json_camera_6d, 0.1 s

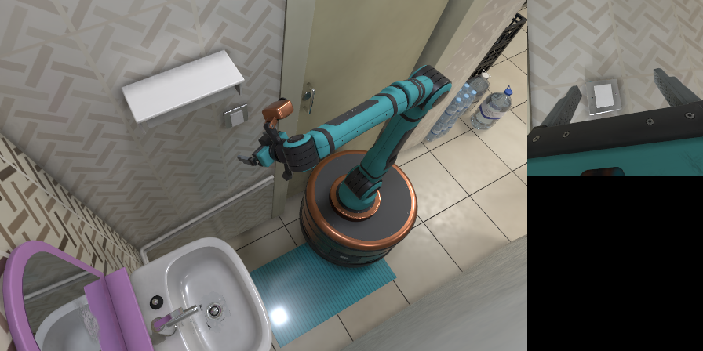R -30 -93 1096, -57 -15 80, -67 66 -35, 110. Camera 2103, 0 -47 -88
{"arm": {"position": [-0.030, -0.093, 1.096], "rotation": [0.477, 0.738, 0.478, -0.665, 0.658, -0.352], "gripper": 0.110}}

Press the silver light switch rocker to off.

{"done": true}
